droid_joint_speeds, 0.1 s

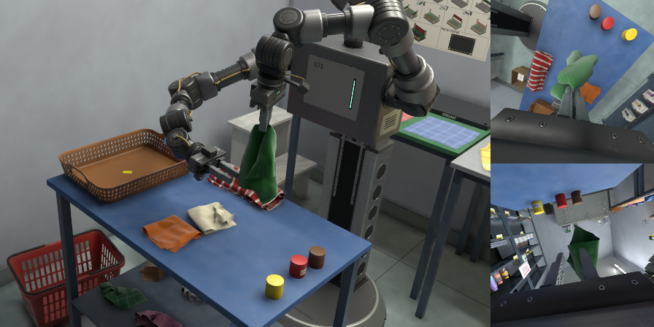R joints 66 29 -73 81 -30 37 55, 585 -1 186, -7 99 -14, -100 -7 0, 28. L joints 137 3 -131 78 -54 59 -87, 556 75 362, -7 -11 -99, 96 25 -10, 2. Torso joints 705. Base. Camera 1591 918 947, -67 -58 -47, -68 73 7

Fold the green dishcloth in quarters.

[-0.03, -0.15, 0.00, -0.04, 0.02, -0.12, 0.00, 0.74, 0.00, 0.00, 0.00, -0.01, 0.00, 0.00, 0.00, 1.00, 0.000, 0.000, 0.000, 0.00]
